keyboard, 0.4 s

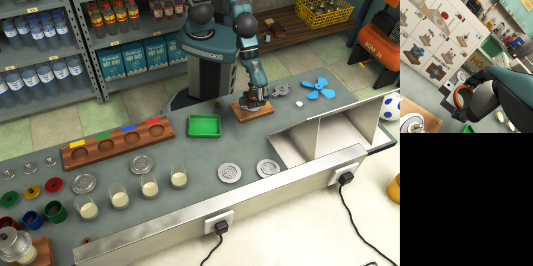R 191 818 809, 0 100 1, 30 1 -95, 52, tips 15 13 125, 23 80 126, 6 80 125. Base. Camera 1784, 0 79 62, 100 0 0

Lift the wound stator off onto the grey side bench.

> a11 f63 s57 e3 x15
